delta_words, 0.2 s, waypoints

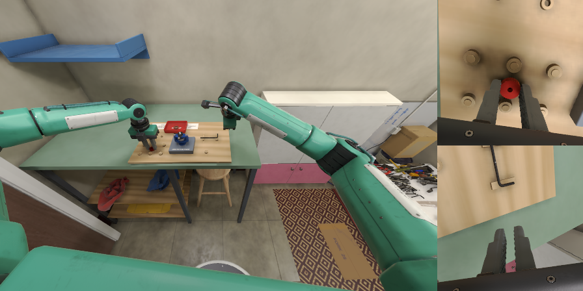R 40 391 535, -1 87 49, -1 -49 87, 11. L -329 503 507, 1 100 0, 100 -1 1, 24. Camera 535, 0 70 72, 100 0 0

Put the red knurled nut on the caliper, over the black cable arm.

R right 0 L up 27 near 1 ccw 5 close 10
